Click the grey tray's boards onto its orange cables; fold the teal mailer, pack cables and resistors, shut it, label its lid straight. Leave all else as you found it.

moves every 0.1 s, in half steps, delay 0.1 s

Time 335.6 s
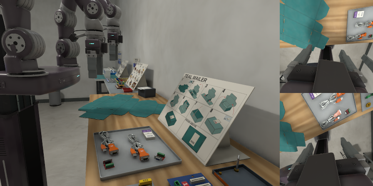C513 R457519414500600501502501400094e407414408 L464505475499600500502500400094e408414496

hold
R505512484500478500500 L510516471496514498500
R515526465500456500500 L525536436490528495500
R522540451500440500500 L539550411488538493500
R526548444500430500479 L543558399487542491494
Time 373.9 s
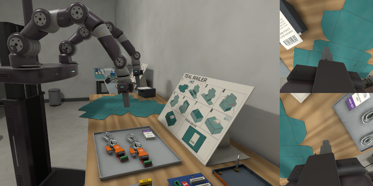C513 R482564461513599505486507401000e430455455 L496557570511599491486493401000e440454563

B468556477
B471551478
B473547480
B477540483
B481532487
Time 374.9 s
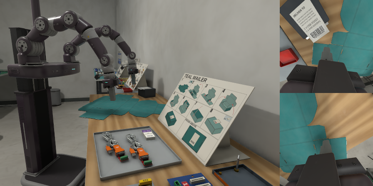C513 R462564487514599503475507403000e407456490 L488557594510599490475493403000e431454596

hold
hold
hold
hold
hold
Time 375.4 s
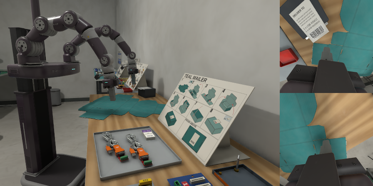C513 R462564487514599504475507403000e407455490 L488557594510599490475493403000e431454596

hold
R502518496498500500500 L501514486502500500500
R508540495496500502500 L506532476504500498500
R513558493494500502500 L510548471506500498500
R515562491492498501500 L512556471506500498500
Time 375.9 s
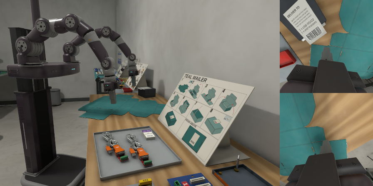C513 R463570486513599502475505403000e409459490 L489562591510599492475495403000e432456594

R511560493 L508564478506500498500
R508552495494500500500 L505564490504500496500
R502538496 L502560496502500496500
R498526500 L502554498502500498500
R498516500 L500540498502500498500
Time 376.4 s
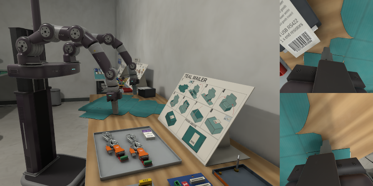C513 R466584484512599497476500403000e414473490 L491579587511599496475499403000e437470590

R498512500 L498526498
R498510498 L498516500
R498508498 L498510500
L498508500
L500508500
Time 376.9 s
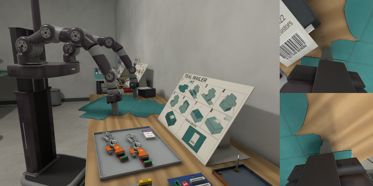C513 R466587485512599497476500403000e414476490 L491585587512599497475500403000e439476590

hold
hold
R498500498 L500498498
R498494500 L500494498
R500496504 L498494494
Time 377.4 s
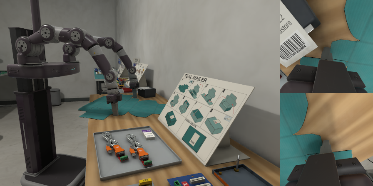C513 R466587484512599497476500403000e414476490 L492585587512599497475500403000e439477590

R499498508 L495496492
R497498510 L493498491
R499498508 L495498492
R501498508 L495498490
R501496510
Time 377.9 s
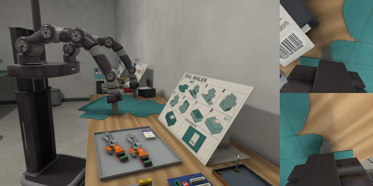C513 R466586486512599496476499403000e415476491 L491585586512599498475501403000e438476589

R501492510506500498500 L497494490494500502500
R501486510510500497500 L495486490490500503500
R501474510512500497500 L495476488488500503500
R501464514512500497500 L493466485490500503500
R503456520 L491458479
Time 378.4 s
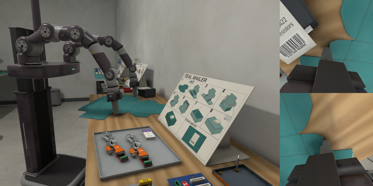C513 R466583486513599501476504403000e414473490 L491581585511599493475496403000e438474590

R504452528 L488452471496500502500
R509452541 L487454459496500502500
R512456553 L484458447
R515466567 L481468430
R518480578 L480480420
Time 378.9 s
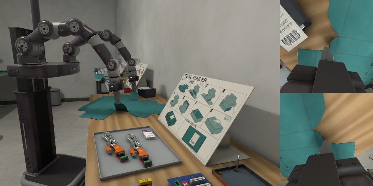C513 R468570495513599503476506403000e412464494 L489569576511599491475494403000e435464586

R520502582 L478502416
R520516578 L478524418
R516540561 L483552435
R511558541 L489572459
R505564518 L493576489
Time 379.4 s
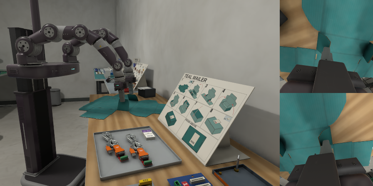C513 R473575514513599504476507403000e414470505 L484572557510599491475494403000e433463574

R498554502 L498558504
R494534494 L497534508
R494520496 L496518502
R494514498 L496516500
L496514500
